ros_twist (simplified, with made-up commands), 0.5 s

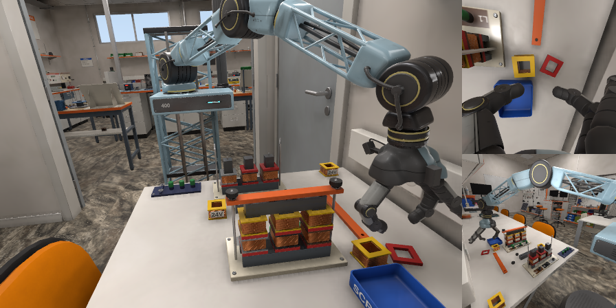R 843 494 109, -1 10 -99, -5 99 10, 51, tips 0 -39 164, 30 124 157, 0 35 163, -30 120 161. Camera 1231 133 430, -94 7 -34, 9 99 -6

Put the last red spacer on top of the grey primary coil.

twist: {linear: {x: -0.035, y: 0.029, z: 0.002}, angular: {x: 0.03, y: -0.31, z: 1.66}}
gripper: {position: 0.053}
thumb: {thumb_x: 0.000, thumb_y: 0.000, thumb_z: 0.000}
index: {index_x: 0.000, index_y: 0.000, index_z: 0.000}
middle: {middle_x: 0.000, middle_y: 0.000, middle_z: 0.000}
ring: {ring_x: 0.000, ring_y: 0.001, ring_z: 0.000}
